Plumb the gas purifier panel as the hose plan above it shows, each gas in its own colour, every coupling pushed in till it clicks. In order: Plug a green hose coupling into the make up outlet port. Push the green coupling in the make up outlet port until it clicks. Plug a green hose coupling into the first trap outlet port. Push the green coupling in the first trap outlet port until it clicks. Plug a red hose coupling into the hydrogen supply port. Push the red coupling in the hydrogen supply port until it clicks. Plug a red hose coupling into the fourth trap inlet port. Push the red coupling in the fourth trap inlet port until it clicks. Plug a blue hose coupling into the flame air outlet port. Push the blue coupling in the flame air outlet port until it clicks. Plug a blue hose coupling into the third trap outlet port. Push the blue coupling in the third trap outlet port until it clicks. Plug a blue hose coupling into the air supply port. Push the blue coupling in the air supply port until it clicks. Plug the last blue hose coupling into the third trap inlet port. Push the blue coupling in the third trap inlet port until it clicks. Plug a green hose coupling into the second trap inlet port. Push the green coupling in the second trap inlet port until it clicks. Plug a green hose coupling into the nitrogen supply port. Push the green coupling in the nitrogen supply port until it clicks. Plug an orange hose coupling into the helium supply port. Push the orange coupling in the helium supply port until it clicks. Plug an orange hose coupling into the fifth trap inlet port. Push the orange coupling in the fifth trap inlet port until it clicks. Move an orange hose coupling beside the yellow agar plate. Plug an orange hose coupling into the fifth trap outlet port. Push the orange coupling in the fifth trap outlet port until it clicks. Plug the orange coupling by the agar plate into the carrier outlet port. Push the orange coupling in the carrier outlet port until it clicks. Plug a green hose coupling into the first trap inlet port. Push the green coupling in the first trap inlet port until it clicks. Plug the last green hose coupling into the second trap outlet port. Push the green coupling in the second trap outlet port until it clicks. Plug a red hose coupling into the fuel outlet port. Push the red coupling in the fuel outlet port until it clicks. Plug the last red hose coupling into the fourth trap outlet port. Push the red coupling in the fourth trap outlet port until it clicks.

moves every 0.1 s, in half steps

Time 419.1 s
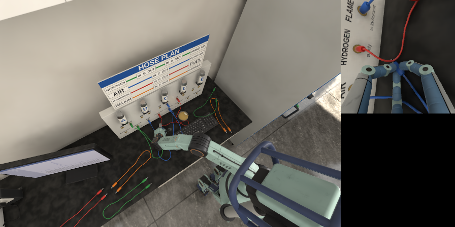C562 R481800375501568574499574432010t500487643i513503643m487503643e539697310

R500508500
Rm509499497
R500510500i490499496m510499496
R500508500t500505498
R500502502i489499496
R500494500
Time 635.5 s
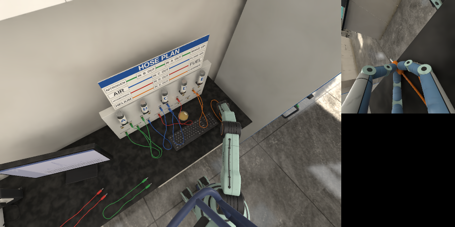C562 R631800369546569443457573553009t500488643i513500642m487504643e588708335

hold
R502502498i491504498
R500494500
R498482504t500503499i491503497
R494470510i491501496m509497496
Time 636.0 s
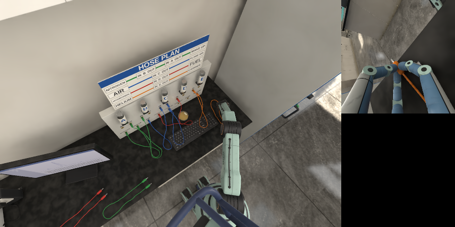C562 R631797370546568443457573553008t500490642i512502644m487505644e588707335

R486462522
R480460530i491500496m510497496
R486472520t500499500
R496488506
Rm510498495
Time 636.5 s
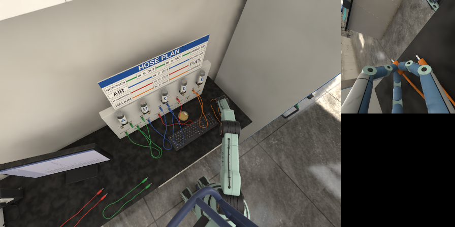C562 R628790374546568443457573553008t500490642i512502643m487505644e586706335

Rt500501500m509497496
hold
hold
R514500492500492500500i492500496
R526502488500484500500
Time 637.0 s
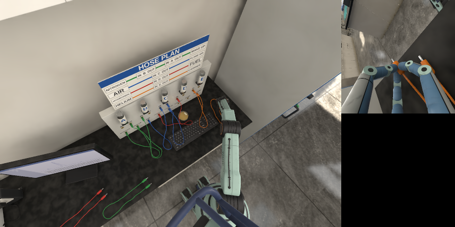C562 R630790373548568445455573551008t500490643i512502643m487505644e586705334

R520508510500476500500
R508518534500472500500
R502524536500476500500
R502526526500482500500
R502524514
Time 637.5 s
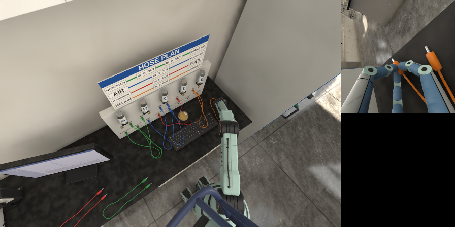C562 R632796380558568455446573541008t500490643i512502643m487505644e584707335

R500522504
R500516502
R500512500i494500498m507498497
Ri498500499m502499499
Rt500499500i501501500m499501500
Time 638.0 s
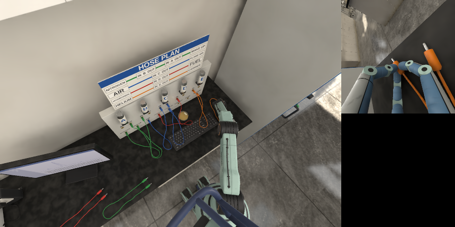C562 R632799380558568456446573541008t500490643i513502643m487505644e584710336

R500500500t500496500i503502500m497502500
hold
hold
hold
R500498500
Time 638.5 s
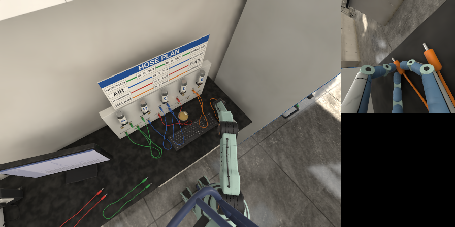C562 R632799380558568456446573541015t500486643i516504644m484507644e584710336

R500492500
R500480500t500498502i501502501m499501501
R498470500t500495503i502504502m498502502
R482472504498500498500t500494503i503505502m498503502
R462480510496500496500t500495502i502504502m498503501
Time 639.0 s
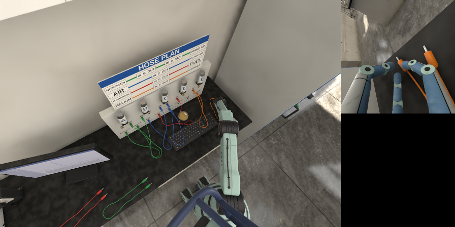C562 R631794381559568455446574541021t500482645i517507645m483508646e583707335

R454488512496500496500t500496501i502503501
R460490510498500496500i501502501
R476494506
R490498502
hold
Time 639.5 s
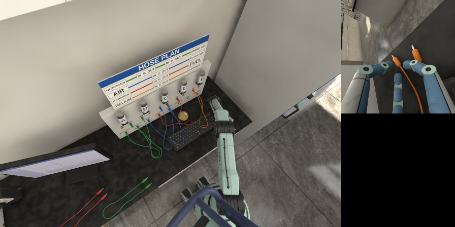C562 R622791383560565454448576540027t500478646i519510646m481510646e578708336

hold
hold
R518508494500506500500
R536516488502512502500
R544520486502514504500
R540520488502512504500
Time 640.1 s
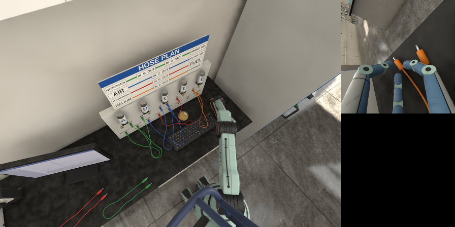C562 R629794381556567451450575544027t500478646i519511646m481510646e583711336

R524520494502508502500
R508522498
R502518500
R500514500t500503500i498499500m502499500
R500512498t500502499i496498499m503498499
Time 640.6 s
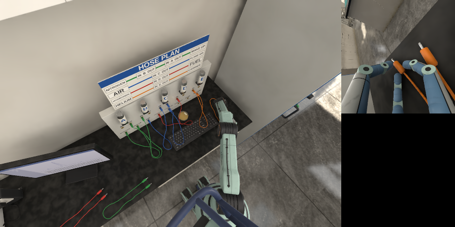C562 R632799380554567449451574546025t500479646i519509646m482509646e586715336

Rt500506498i491497497m508497497
R502510498t500509497i488496495m512496495
R502508500t500509497i489497495m511497495
R500506500i490497495m510497496
R500508500i490498496
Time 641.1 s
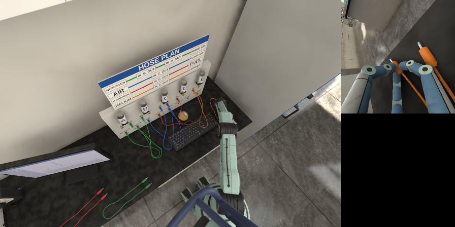C562 R632800380554567449451574546011t500487644i513503643m487504643e586716336

hold
R500510498i490500496m509500497
hold
R502508498t500505498
R502502498i490501497m510501497
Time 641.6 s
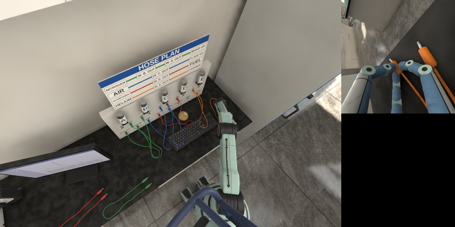C562 R631800380554567449451574546011t500486644i513503643m487502643e586717336

R502492498
R502480500
R500468500t500502499i489498495m511498495
R498460500i489497494
R500460500t500499500
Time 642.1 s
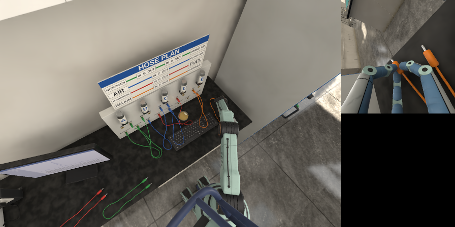C562 R632794380554568450451574546009t500489643i513505644m487505644e586711336

R500476500
R500488500
Ri489498495m512498494
hold
hold
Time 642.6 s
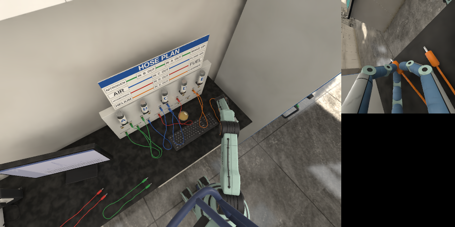C562 R632790380554568449451574546009t500489643i513504644m487504644e586708335

R498476504498492498500t500502499i487498493m514497493
R494450508496482496500i486497493
R490424514496472496500
R486406522496466496500t500501500m515497492
R482398528498466498500
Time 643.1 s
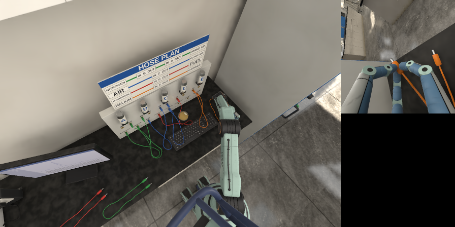C562 R630772384566564461444576532009t500489643i513504644m487504644e580695332

R480400532498470500500i486498493
R478400536500474502500
R478400538502476504500i485498493
R478402538502476504500
R478402538502474504500
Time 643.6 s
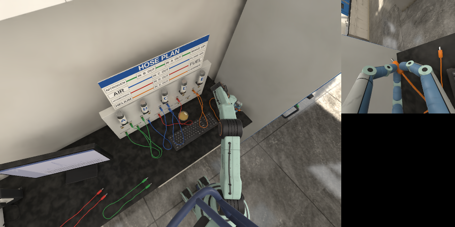C562 R625748393571566477436575519009t500489643i513504644m487504644e575679325

R476398536502474504500
R478400532502474504500
R478400532500474504500
R478398530500472502500m516498492
R478398526500472500500
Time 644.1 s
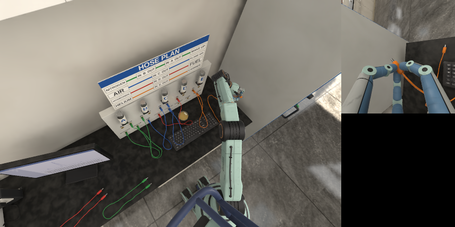C562 R618717404572569498431572501009t500489643i513504644m488504644e572670319

R480398522502472498500t500500501
R480398520502474494500i484498492
R482396516502476488500
R482394512504478484500
R484394510506480480500
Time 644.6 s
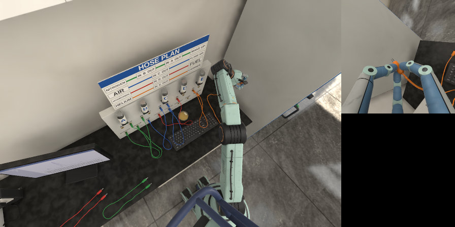C562 R613688408577562517439578487009t500489644i513504644m488505644e569663313

R486396506506482476500
R488396504506484474500
R488402500508486474500m516498491
R492410498508488476500
R494424498506488482500t500499500
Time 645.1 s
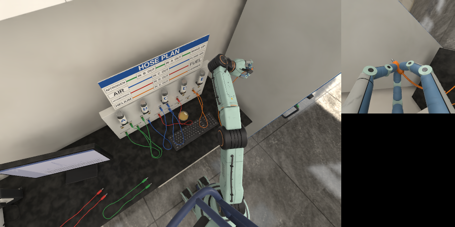C562 R610663409585544530459590485009t500489644i513504644m488505644e566657307

R496438500506488488500
R498452498504490490500
R498458498504492492500
R498464498502494494500i483499492
R498468498502494496500
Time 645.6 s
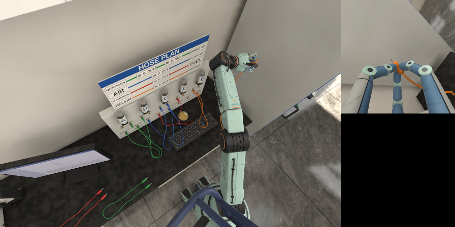C562 R609648409585535539468594485009t500488643i513505644m488505644e566653303

R498474500502494496500
R500476498502494496500
R500476498502494496500
R500476498502496496500
R500476498502496498500
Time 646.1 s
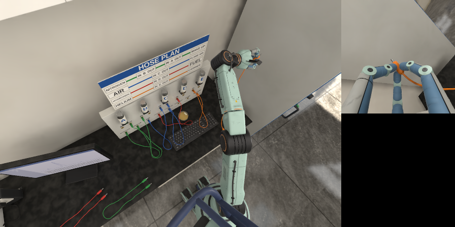C562 R609641408584531544472595485009t500488643i512505644m488505644e566651300

R498476500502494498500i483498491
R500474500504494496500
R500474498504494496500m517498491
R500474498502494498500
R500474498502494498500
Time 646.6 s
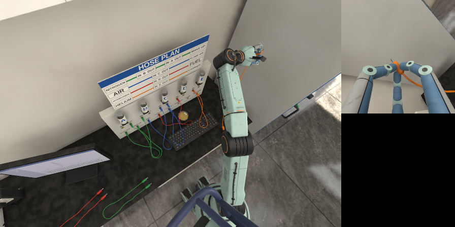C562 R609634408582528550475596486009t500488643i512505644m488505644e566650298

R500474500502496496500t500499500
R500474498502494496500
R498472500504492498500
R500464498504492498500t500505497i488496494m511496494
R500454498506490496500
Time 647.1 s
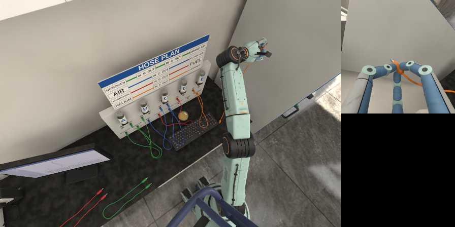C562 R609626408580525555479597487010t500488643i512504644m488505644e567649296

R500446498508488494500m512496494
R502450496508488494500t500502500
R500462498506490496500t500501500i487496493m513497494
R500478500
Ri487497493
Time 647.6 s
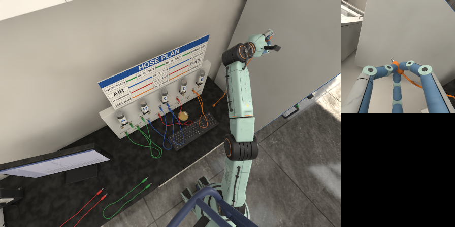C562 R609615408576519563483598491008t500490642i513504644m487504644e568647294

hold
hold
hold
Ri486497493
Rm514498493
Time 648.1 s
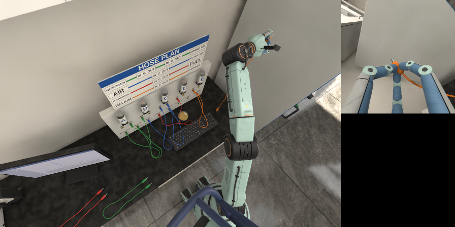C562 R609615408576518563483598491008t500490642i513504644m487504644e568647294

Ri486498493
hold
hold
hold
hold
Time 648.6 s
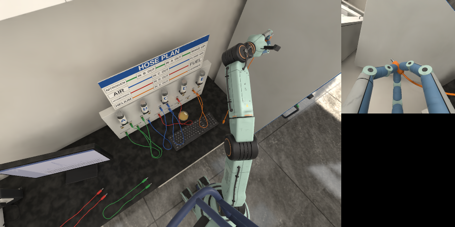C562 R609615408576518563483598491008t500490642i512504644m488504644e568647294

hold
hold
Rm515498493
Ri485498493
Rm515499493
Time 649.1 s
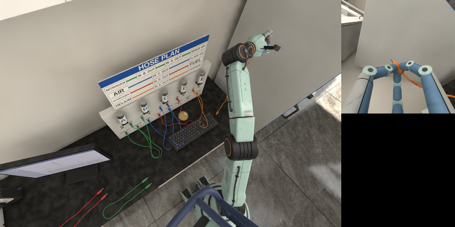C562 R609615408576518563483598491008t500490642i512504644m488504644e568647294

Rt500500501
hold
hold
hold
Rt500500499i484498492
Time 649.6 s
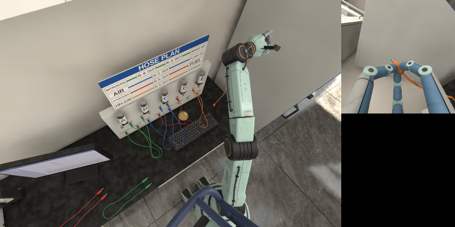C562 R609615408576518563483598491008t500490643i513505644m488505644e568647294

hold
Rm515498492
Rt500499500
Rt500499501
hold
